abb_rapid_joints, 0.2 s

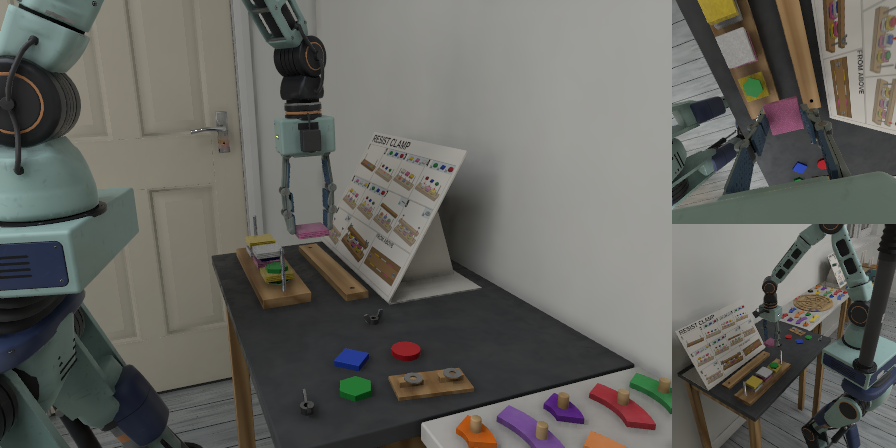R joints -6 25 26 121 -19 37 -57, 391 194 149, 1 0 -100, 98 20 1, 55. Torso joints 379. Base. Camera 355 -714 386, 9 96 -26, 99 -10 -3
MoveAbsJ [-5.9,25.4,26.2,120.8,-18.6,36.9,-56.7], vmax, fine, tool0;
g_MoveTo 55.1;
Set_torso [379.5];
Set_base [0.0,0.0,0.0];

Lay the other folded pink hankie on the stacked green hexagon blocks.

MoveAbsJ [-11.9,23.7,26.6,125.5,-19.2,34.1,-49.7], vmax, fine, tool0;
g_MoveTo 49.3;
